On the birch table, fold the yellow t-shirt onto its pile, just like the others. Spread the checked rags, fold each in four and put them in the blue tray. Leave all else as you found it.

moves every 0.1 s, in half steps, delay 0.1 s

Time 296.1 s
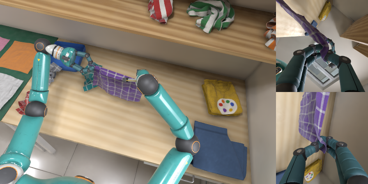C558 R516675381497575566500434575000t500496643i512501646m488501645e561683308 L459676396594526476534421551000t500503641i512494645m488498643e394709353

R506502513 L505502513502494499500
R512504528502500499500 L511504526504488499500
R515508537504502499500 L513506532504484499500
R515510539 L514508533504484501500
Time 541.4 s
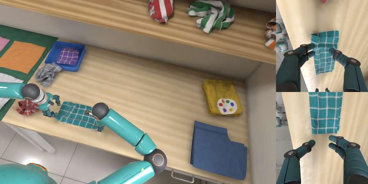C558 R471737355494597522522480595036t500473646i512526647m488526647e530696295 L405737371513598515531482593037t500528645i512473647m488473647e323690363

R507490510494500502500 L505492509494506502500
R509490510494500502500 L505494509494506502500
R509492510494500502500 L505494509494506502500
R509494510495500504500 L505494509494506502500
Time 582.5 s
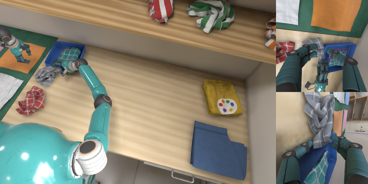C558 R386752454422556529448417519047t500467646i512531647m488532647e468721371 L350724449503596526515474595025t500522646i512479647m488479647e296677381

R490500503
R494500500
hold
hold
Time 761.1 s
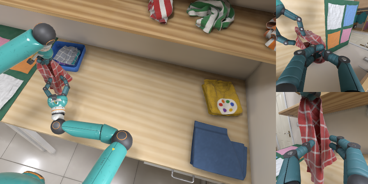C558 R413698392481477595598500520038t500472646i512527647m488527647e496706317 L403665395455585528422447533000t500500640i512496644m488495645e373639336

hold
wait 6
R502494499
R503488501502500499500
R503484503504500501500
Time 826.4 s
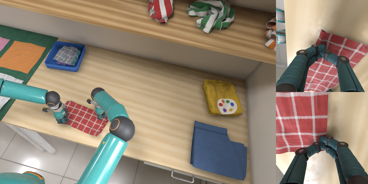C558 R467758375501600502534498594000t500501642i512501644m488500644e497667315 L411760365499600499504501600000t500500642i512501644m488501644e346668355

R501490502t500518488i500485492m500484491 L500484500t500488493i500509495m500509495
R501488502i500486492 L502478499t500501500i500498500m500499500
R500486500i500485492 L500476500t500510503i500490502m500491502
R500484500t500519487i500484491m500483490 L500476500m500492502
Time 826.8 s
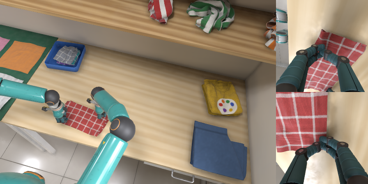C558 R467756375501600502534498594000t500501642i512501644m488500645e497665315 L411757365499600499504501600000t500502642i512498645m488498645e345666355

R500484500t500513492i500489494m500489494 L500480500t500510503i500491502m500492502
R500484500t500500499i500500499m500500499 L500484500i500494501m500494501
R502484499t500489503i500509502m500510502 L500486500500498500500t500504501m500496500
R503484501t500489503 L502490499t500504500i500497500m500496500e505488496
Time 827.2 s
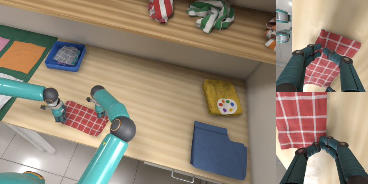C558 R467753375501600502534498594000t500499643i512503645m488502645e498664314 L411753365499600499504501600006t500512645i512489647m488489647e344664354

R503484501t500489503i500509502m500510502 L504492501500494500500
R503482501t500493501i500506501 L507492502500490500500t500503500i500497500m500497500
R504482499 L509492501500486500500
R505484496500498500500t500497500i500503500m500503500 L511494503500482500500t500503500i500497500m500497500
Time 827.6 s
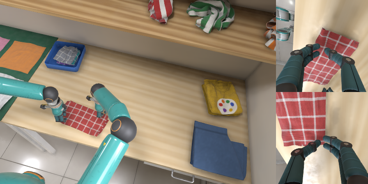C558 R468749375500600502535498594008t500487645i512512647m488512647e498662313 L412751365499600499498501600013t500516645i512486647m488486647e345662354

R508484493e505484490 L513494502500478500500
R510482491503496501500i500502500m500502500 L516494503500476500500t500503500i500496500m500497500
R513482487503494503500t500499500 L516494503500472500500i500497500
R516486484501494504500t500497500i500502500m500503500 L518494503500470500500t500503500i500496500m500497500
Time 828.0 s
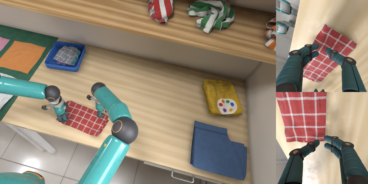C558 R469745373500600504532497595012t500485645i512514647m488514647e501659310 L415749366500600499482501598019t500519645i512483647m488483647e348661354

R520484483501492504500i500502500 L520494504502468499500m500497500
R521482481503492503500t500497500i500503500m500503500 L522496503500466500500t500503500i500497500m500496500
R520482479503492503500 L522496503500466500500e525490494
R520484477501492504500t500497500i500503500m500503500 L522496503500466500500t500503500i500497500m500497500
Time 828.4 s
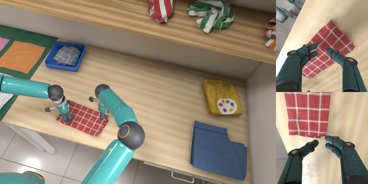C558 R473742369497600505527496596018t500482645i512517647m488517647e507657304 L419748367500600499458501591025t500522645i512479647m488479647e353661353

R522486476501494504500 L523496505500466500500i500498500
R520486477501494504500t500497500i500503500m500503500 L520500504500468500500t500502500i500498500m500498500
R518484477 L520500502500472500500
R519484479501498502500t500497500i500503500m500503500 L518498503500474500500t500502500i500498500m500498500
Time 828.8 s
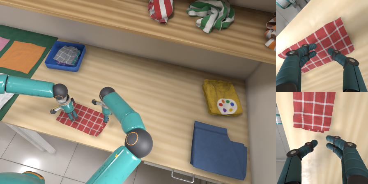C558 R478739364494600506522495597024t500479645i512520647m488520647e513656297 L424748368500600500437500578030t500524645i512477647m488477647e358660352

R517486482501498504500t500498500 L518498503500474500500
R513488483t500498500i500503500m500503500 L516500503502476499500t500502500i500498500m500498500
R513488483501500502500e512490477 L515502501500480500500
R513486483501500502500t500498500i500502500 L514502504500482500500t500501500e515498495
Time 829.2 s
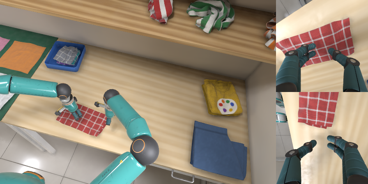C558 R481736360492599507521495598029t500476645i512523647m488523647e517655292 L428747368500600500424500565034t500526645i512475647m488475647e361661352

R511488482501500502500 L513502502500482500500t500501500i500499500m500499500e517496494
R512490484501500502500t500498500i500502500m500502500 L513502502499482498500t500501500i500499500m500499500
R510490484501500502500 L513504502499484498500t500501500
R510490486501500502500t500498500i500502500 L511506501500484500500t500501500i500499500m500499500
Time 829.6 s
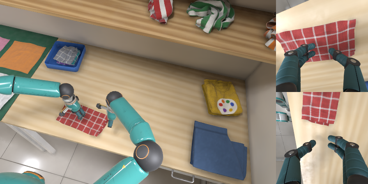C558 R483733356490599508521495598033t500474645i512524647m488524647e519654287 L431748369500600500416501554036t500527646i512474647m488474647e364661351

R510490486501500502500 L511504501500486500500
R510490484t500498500i500502500m500502500 L509504503500486500500t500501500i500499500m500499500
R508492487499500503500t500499500 L509506501500488500500
R507492489t500499500 L509506501500488500500
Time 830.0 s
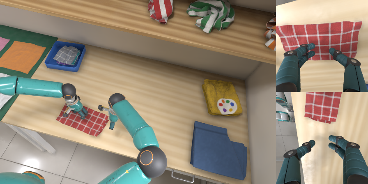C558 R485731353489599508521494598037t500472646i512526647m488526647e522654283 L433749369500600500410500544038t500528646i512473647m488473647e367662351

R507494489m500501499 L509506501499490498500
R507494489t500499500 L507504502499490498500
R505496490i500501500 L506504500500492500500
R504496492501500502500 L504504501500494500500
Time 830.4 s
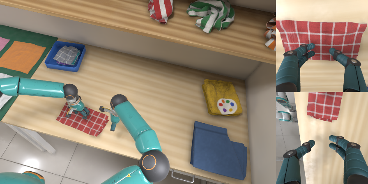C558 R487730350488599508521495598039t500472646i512527647m488527646e523654280 L435750369501600500407501537039t500528646i512473647m488473647e368663350

L503502501500496500500
hold
R500500500
hold
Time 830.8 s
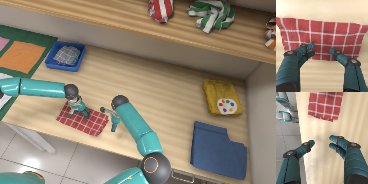C558 R487729350487599508522495598039t500471646i512528647m488527646e524654280 L435750369501600500406501535039t500528646i512473647m488473647e368663350

L500502500
L499510498
L499518498
L501526497e508508499
L502528499
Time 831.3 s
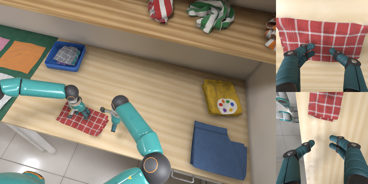C558 R487729350487599508522495598039t500471646i512528647m488527646e524654280 L435753369501600500406501535039t500528646i512473647m488473647e369665351

L501526497
L499522498
L499514498
hold
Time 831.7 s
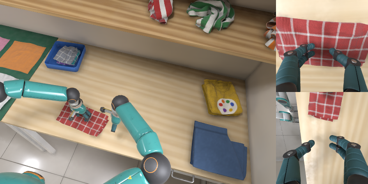C558 R487729350487599508522495598039t500471646i512528647m488527646e524654279 L435758369501600500406501535039t500528646i512473647m488473647e370667351

hold
hold
L500502500
L500504500
L500506500
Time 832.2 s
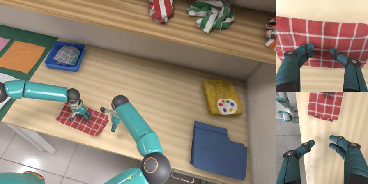C558 R487729350487599508522495598039t500471646i512528647m488527646e524654279 L435759369501600500406501535039t500528646i512473647m488473647e370667351

L500506500
L500506500
L500506500
L500508500
Li500499500m500499500
hold
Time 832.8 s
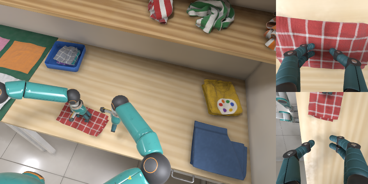C558 R487729350487599508522495598039t500471646i512528647m488527646e524654279 L435760369501600500406501535039t500529645i512473647m488473647e370668351

L500506500t500501500
Li500499500
hold
Lm500499500
hold
Lt500500501i500498500
Lt500499500i500501500m500502500
Lt500495499i500505499m500505499
Lt500491498i500508498m500508498
Lt500491498i500508498
L500506500t500490497i500508498m500508498
Lt500494499i500505500m500505500
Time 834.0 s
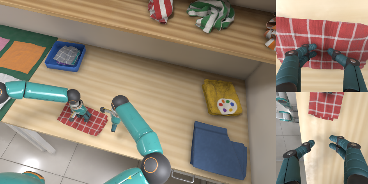C558 R487729350487599508522495598039t500471646i512528647m488527646e524654279 L435760369501600500406501535024t500521643i512480645m488479645e371668351

L500506500t500498501i500502501m500502501
Lt500501502
Lt500502502
hold
L498508501t500503501i500499501
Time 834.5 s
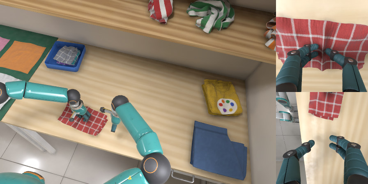C558 R487729350487599508522495598039t500471646i512528647m488527646e524654279 L436760369501600500406501535018t500518644i512483645m488482645e370668351

Lt500504501i500497501m500497501
Lt500506502i500495501m500495501
L498506501t500507502i500494501
Lt500507502i500494501m500494501
Lt500508502i500494501m500495501
Lt500506502i500497501m500497501
Lt500503502
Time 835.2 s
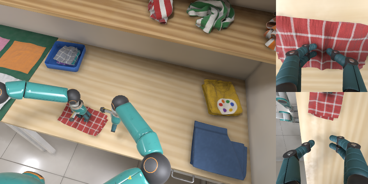C558 R487729350487599508522495598039t500471646i512528647m488527646e524654279 L436760369501600500406501535027t500521644i512478646m488478646e370668351

Lt500498500i500503500m500502500
Lt500493499i500506499m500506499
Lt500488496i500510497m500510497
Lt500487496i500511497m500511497
R500500500 Lt500488495i500510497m500510497
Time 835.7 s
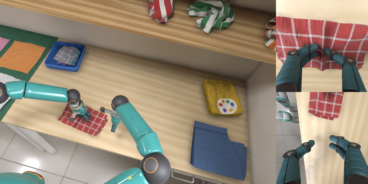C558 R487729350487599508522495598039t500471646i512528647m488527646e524654279 L436760369501600500406501535008t500511642i512486644m488486644e370669351

Lt500494498i500506499m500506499
Lt500500501i500502501m500502501
L498504501t500504503i500499502m500499502
L498506501t500504503i500498502m500498502
Lt500504503
Li500497502m500497502
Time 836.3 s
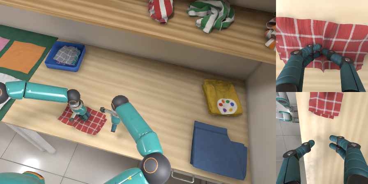C558 R487729349487599508522495598039t500471646i512528647m488527646e524654279 L436760369501600500406501535001t500508643i512490644m488490644e370669351

Lt500504502
Lt500505502m500497502
Lt500506503i500495502m500495502
Lt500508503i500494502m500494502
L500506500t500508503i500494502
Lt500509503i500494502m500494502
Lt500510503i500494502m500494502
Lt500508503i500496502m500496502
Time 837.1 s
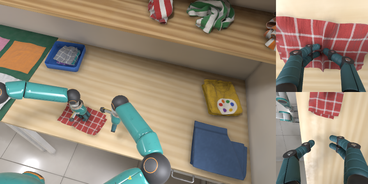C558 R487729349487599508522495598039t500471646i512528647m488527646e524654279 L436760369501600500406501535009t500513644i512486646m488487646e370668351

Lt500508503i500496502m500496502
L498506501t500501501i500500501m500499501
Lt500494498i500505498m500505498
Lt500488495i500510496m500510496
Lt500488495
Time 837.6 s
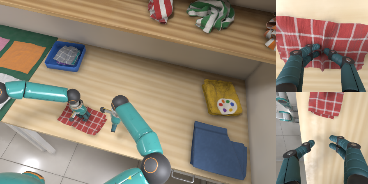C558 R487729350487599508522495598039t500471646i512528647m488527646e524654279 L436760369501600500406501535002t500509643i512490644m488490645e370669351

Lt500488495i500510497m500510497
Li500507498
L499504498t500492497m500507498
L499506498t500494497i500505498m500506498
Lt500496498i500504499m500504499
Lt500497500i500502500m500503500
Lt500493497i500506498m500506498
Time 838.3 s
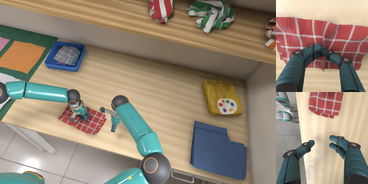C558 R487729350487599508522495598039t500471646i512528647m488527646e524654279 L436760369501600500406501535000t500506643i512493644m488493645e370669351

Lt500492497i500507498m500507498
Lt500484491i500513494m500513494
Lt500479487i500518491m500518491
Lt500478487m500518491
hold
Li500518491m500518491
Lt500479486
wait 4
L500498500
L500486500
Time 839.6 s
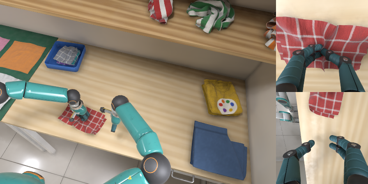C558 R487729350487599508522495598039t500471646i512528647m488527646e524654279 L435760369501600500406501535000t500505642i512494644m488494644e370669351

L500472500t500479487
L500464500
L500460500501500502500
L501460502
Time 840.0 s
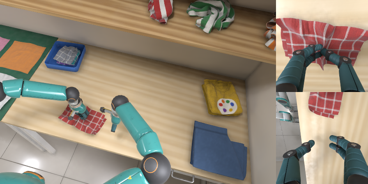C558 R487729350487599508522495598039t500471646i512528647m488527646e524654279 L435753369501600500406501535000t500505642i512494644m488494644e369665351

L501460502e496476493
L500462500e496476493
L500470500e498482494
L502476499
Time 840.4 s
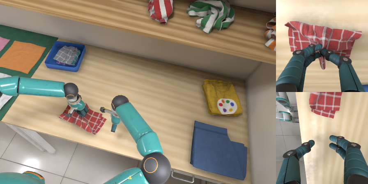C558 R487729350487599508522495598039t500471646i512528647m488527646e524654279 L435745369500600500406500535000t500505642i512494644m488494644e368660349

L500488500
hold
L500500500
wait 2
L500504500
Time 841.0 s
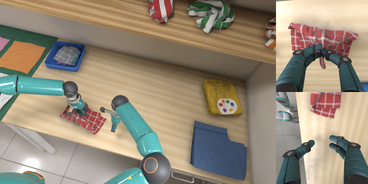C558 R487729350487599508522495598039t500471646i512528647m488527646e524654279 L435744369500600500406500535000t500505642i512494644m488494644e368660349

L500512500
L500520500
L500524500
L500528500
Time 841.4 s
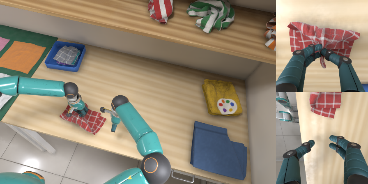C558 R487729350487599508522495598039t500471646i512528647m488527646e524654279 L435747369500600500406500535000t500505642i512494644m488494644e368662350

L500530500
L500530500
L500532500
L500530500499498498500
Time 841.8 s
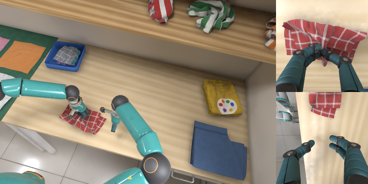C558 R487729350487599508522495598039t500471646i512528647m488527646e524654279 L436753369500600500406500535000t500505642i512494644m488494644e369665351

L500528500e503510501
L500524500e504508501
L502520499e507510502
L499516498
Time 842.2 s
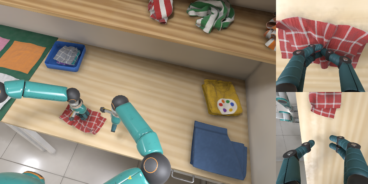C558 R487729350487599508522495598039t500471646i512528647m488527646e524654279 L436758369501600500406501534000t500505642i512494644m488494644e370668351

hold
L500500500t500479487
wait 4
L500502500
hold
L500502500
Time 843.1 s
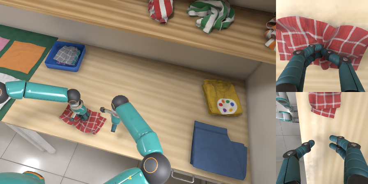C558 R487729350487599508522495598039t500471646i512528647m488527646e524654279 L436760369501600500406501534000t500504642i512494645m488494644e370668351

L500502500
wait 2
Lt500486493i500512495m500512495
L500500500t500500499i500501500m500501500
Lt500509503i500494502m500494502
L500502500t500510503i500493502m500493502
Lt500510504i500492502m500492502
Lt500506502i500492502m500492502
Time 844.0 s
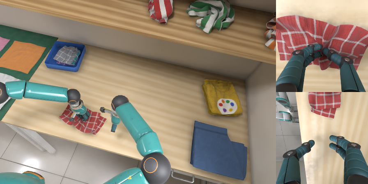C558 R487729350487599508522495598039t500471646i512528647m488527646e524654279 L436760369501600500406501534006t500512645i512490646m488490646e370668351

Lt500505501i500492501m500492502
Lt500506501i500492501m500492502
Lt500506501i500493501m500493501
L500502500t500506501i500493501m500492501
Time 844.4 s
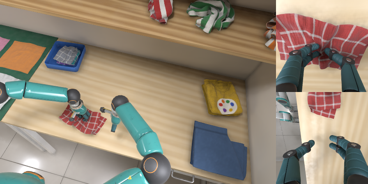C558 R487729350487599508522495598039t500471646i512528647m488527646e524654279 L436760369501600500406501534014t500516645i512484646m488485646e370668351

Lt500505501m500492501
Lt500506500i500494500m500493501
Li500496500
L500502500t500505500i500496500m500494501
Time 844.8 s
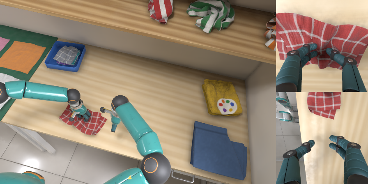C558 R487729350487599508522495598039t500471646i512528647m488527646e524654279 L436759369501600500406501534026t500522646i512478647m488479647e370668351

Lt500501500
Lt500496499i500502500m500502500
Lt500489497i500508498m500508498
Lt500484494i500512496m500513496
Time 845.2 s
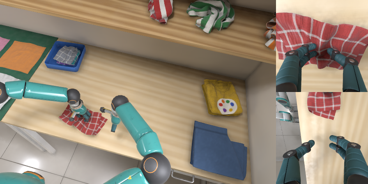C558 R487729350487599508522495598039t500471646i512528647m488527646e524654279 L436759369501600500406501534023t500519645i512479646m488480646e370668351

Lt500486495i500512496m500512496
L500502500t500508503i500496502m500495502
hold
L500502500t500512504
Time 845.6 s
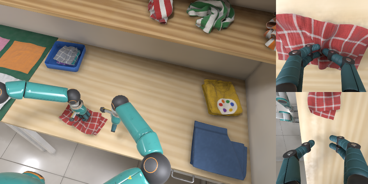C558 R487729350487599508522495598039t500471646i512528647m488527646e524654279 L436760369501600500406501534016t500517644i512483646m488485645e370669351

Lt500506501i500495501m500493501
L500504500t500504501m500494501
Li500496501m500494501
Lt500505501i500495501m500493501
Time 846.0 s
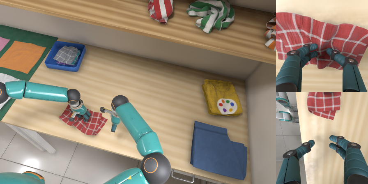C558 R487729350487599508522495598039t500471646i512528647m488527646e524654279 L436760369501600500406501534023t500521645i512480646m488481646e370668351

Lm500493501
L500502500t500507501i500494501m500492501
hold
Lt500507500i500494500m500493501
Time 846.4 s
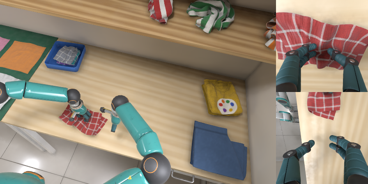C558 R487729350487599508522495598039t500471646i512528647m488527646e524654279 L436759369501600500406501534032t500525645i512476647m488475646e370668351

Li500494500m500495501
Lt500506500i500494500m500499500
Lm500501500
Lt500504501i500494501m500500499
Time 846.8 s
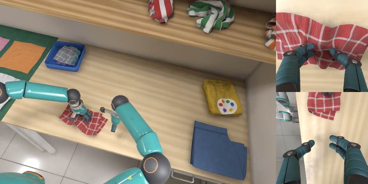C558 R487729350487599508522495598039t500471646i512528647m488527646e524654279 L436760369501600500406501534042t500531645i512472646m488472647e370669351

Lt500501500i500498500m500501499
Lt500496499i500503499m500504499
Lt500492498i500506499m500506499
L500502500t500491498i500507499m500506499
L500502500t500496500i500503500m500502500
L500502500t500504501i500496501m500496501
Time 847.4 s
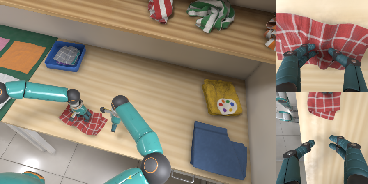C558 R487729350487599508522495598039t500471646i512528647m488527646e524654279 L436760369501600499406501534029t500523644i512477645m488478645e370669351

Lt500508502i500493501m500492501
Lt500508501i500492501m500492501
L500504500t500507501i500493501m500493501
L500504500t500506501i500494501m500495501
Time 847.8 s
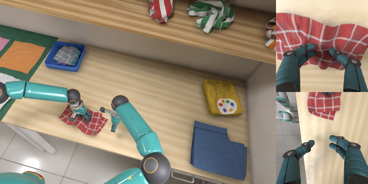C558 R487729350487599508522495598039t500471646i512528647m488527646e524654279 L436760369501600500406501534040t500529645i512472646m488472646e370669351

L500502500m500495501
Lt500506501i500493502m500494501
Lt500506500i500493501
Lt500507500i500491501m500494500
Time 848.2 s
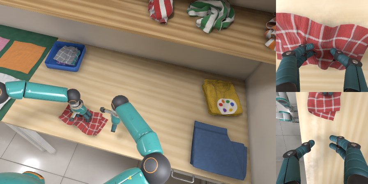C558 R487729350487599508522495598039t500471646i512528647m488527646e524654279 L436760369501600500406501534046t500532645i512470646m488468647e370669351

Lt500507501i500491501m500495500
Lt500507501i500490501m500494500
L500502500i500490501
Lt500506500m500500499
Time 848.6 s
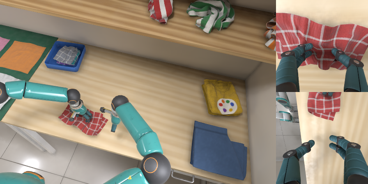C558 R487729350487599508522495598039t500471646i512528647m488527646e524654279 L436760369501600499406501535054t500535646i512466647m488463647e370669351

Lm500503500
Lt500498500i500502500m500502500
Lt500492499i500506499m500505500
Lt500488498i500510499m500507499
Li500509499m500507499
